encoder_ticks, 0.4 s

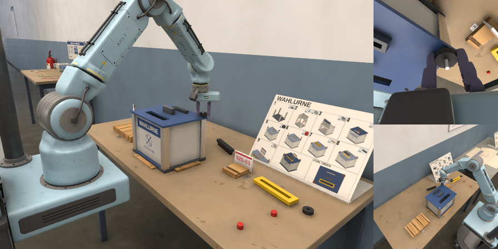R joints -5 36 3 100 -16 52 -51, 581 67 1008, 0 0 -100, 73 -68 0, 30. Torso joints 588. Camera -97 -738 1297, 58 76 -31, 80 -60 1
1988,2458,2082,3180,1866,2634,1464,30,588

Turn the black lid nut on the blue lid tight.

1872,2479,1918,3145,1993,2663,1962,0,588
